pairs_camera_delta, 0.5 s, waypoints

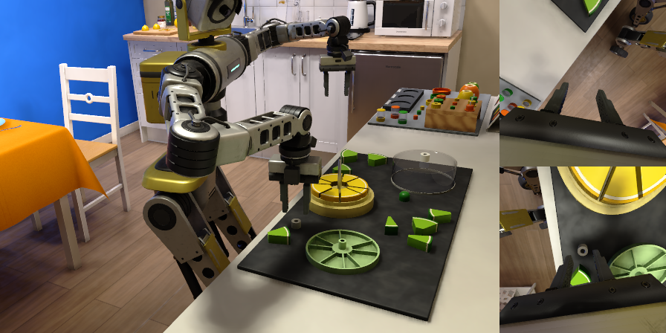R 106 94 1127, 5 92 39, 96 6 -28, 38. L 284 -245 1612, 4 92 39, -100 2 5, 53. Base. Camera 1411, -5 -92 -39

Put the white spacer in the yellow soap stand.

R: position x=+2 y=+26 z=+11 rotation rx=+0.0 ry=+0.0 rz=+0.0 | L: rotation rx=+0.0 ry=+0.0 rz=+0.1 | base forward=+0 left=+0 turn_left=+0.0
